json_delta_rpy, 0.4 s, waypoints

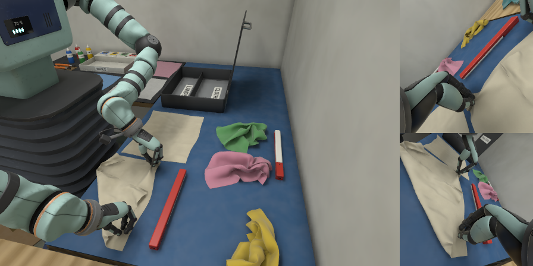R 400 -266 18, 0 1 -100, 54 84 1, 0, tips 12 33 104, 19 46 105, 3 46 105. L 386 -42 28, 3 0 -100, -100 -3 -3, 0, tips 12 -33 104, 18 -39 105, 6 -38 105. Base. Camera 662 -528 527, -21 79 -58, 97 25 0

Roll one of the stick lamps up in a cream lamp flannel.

{"right": {"position": {"x": -1.5, "y": -0.6, "z": -2.1}, "rotation": {"roll": 0.8, "pitch": -0.7, "yaw": 0.0}, "grip": 0.18, "thumb": {"thumb_x": 1.1, "thumb_y": -9.9, "thumb_z": 0.0}, "index": {"index_x": -1.1, "index_y": 9.8, "index_z": 0.0}, "middle": {"middle_x": 0.0, "middle_y": 9.6, "middle_z": 0.0}}, "left": {"position": {"x": 0.0, "y": 0.3, "z": -0.1}, "thumb": {"thumb_x": 3.5, "thumb_y": -20.4, "thumb_z": -8.8}, "index": {"index_x": -1.9, "index_y": 13.6, "index_z": -6.8}, "middle": {"middle_x": -1.4, "middle_y": 6.0, "middle_z": -3.1}}, "base": {"forward": -0.1, "left": 0.0, "turn_left": 0.0}}
